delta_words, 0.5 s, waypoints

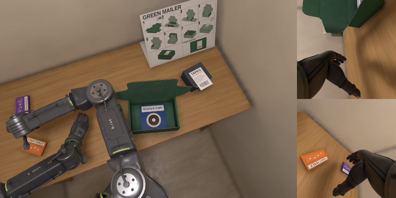R -536 812 160, 0 97 24, -100 0 -2, 81, tips 13 -10 103, 18 89 104, 3 89 105, -10 90 102, -23 88 86. L -320 854 175, -50 77 39, -55 6 -83, 81, tips 13 11 103, 18 -89 104, 3 -90 105, -11 -90 102, -23 -87 86. Base. Camera 1788, 0 94 34, 100 0 0

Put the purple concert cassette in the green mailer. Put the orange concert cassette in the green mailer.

R right 0t500500500i500500500m500500500r500500500l500500500 L right 0t500500500i500500501m500499500r500500500l500499500 B550499633
